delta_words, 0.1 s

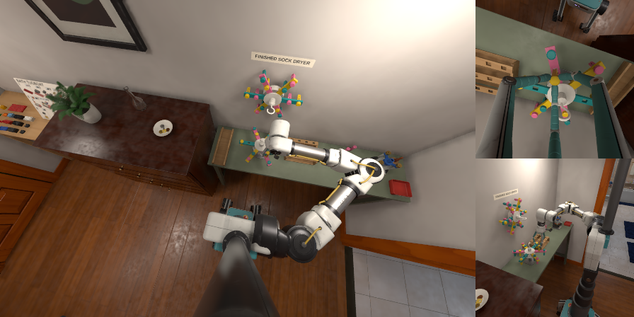R 177 876 375, 1 100 8, -91 -2 40, 17, tips 0 -15 199, 13 7 199, -12 7 199. Base. Camera 1852, 0 93 36, 100 0 0

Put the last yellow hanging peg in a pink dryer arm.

R down 4 close 15t500517494i476485488m524487489 B500500500
